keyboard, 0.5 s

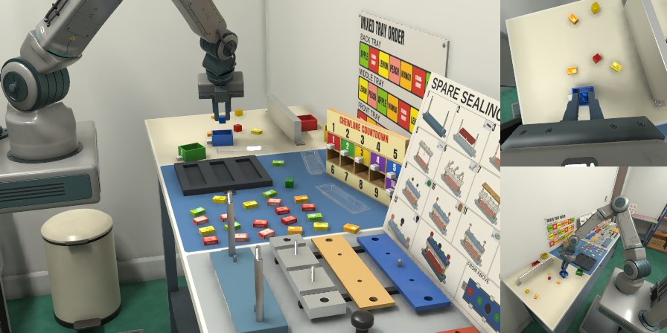R -85 480 1634, -2 91 41, 100 0 6, 17. Base. Camera 558, -1 36 93, 100 3 0

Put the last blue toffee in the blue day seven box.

> a2 f41 s1 q1 x5
